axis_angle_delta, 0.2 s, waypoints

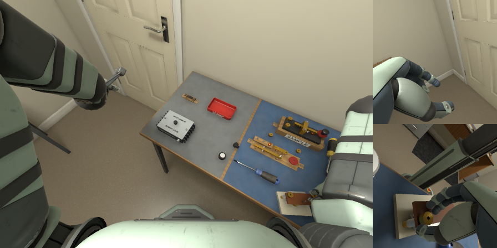R 218 -481 86, 1 0 -100, -63 77 -1, 28, tips 12 19 104, 20 59 106, 5 60 105, -8 34 55. L 539 260 331, 53 -19 -83, -56 -81 -18, 18, tips 13 -18 105, 13 -61 106, 6 -37 62, -9 -34 55. Base. Head 0 58. Camera 122 -3 746, 53 0 -85, 0 -100 0

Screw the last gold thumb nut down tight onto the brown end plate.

right position: 0.1 0.0 -0.2; rotation: -0.51 0.24 -0.82 0.2; gripper: 1.7; thumb: 0.0 0.6 0.0; index: 0.0 -0.7 0.0; middle: 0.0 -0.6 0.0; ring: 0.0 0.0 0.0
left position: 0.1 0.1 -0.1; rotation: -0.04 0.47 -0.88 0.7; gripper: 1.8; thumb: 0.0 0.0 0.0; index: 0.0 -0.1 0.0; middle: 0.0 0.0 0.0; ring: 0.0 0.0 0.0
base: 0.0 0.0 0.0
head: -0.1 -0.1
